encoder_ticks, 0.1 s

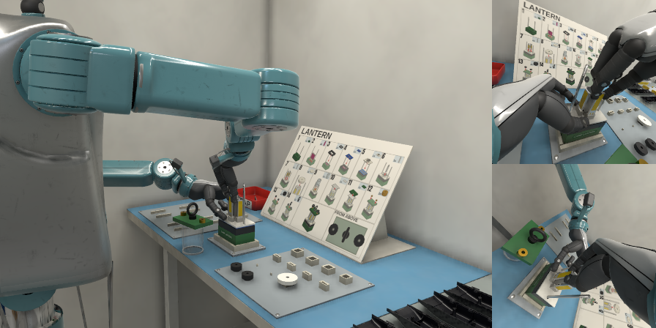R joints 89 13 -103 85 82 -34 -18, 488 77 126, 24 2 -97, 2 100 3, 0, tips 15 36 124, 16 58 125, 7 45 63. L joints 20 31 -30 91 78 -30 19, 504 101 71, 1 -85 -52, -100 2 -5, 19, tips 19 -21 124, 17 -67 125, 6 -44 66. Torso joints 341. Base. Camera -91 -911 455, 52 83 -21, 85 -53 1
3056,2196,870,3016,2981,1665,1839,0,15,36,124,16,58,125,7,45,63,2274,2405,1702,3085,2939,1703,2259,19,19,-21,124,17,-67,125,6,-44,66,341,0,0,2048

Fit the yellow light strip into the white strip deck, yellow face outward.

3043,2194,867,3005,2980,1671,1829,0,19,66,110,22,27,109,7,45,63,2275,2399,1694,3069,2931,1700,2258,4,16,-32,122,16,-60,123,6,-44,64,341,0,0,2048
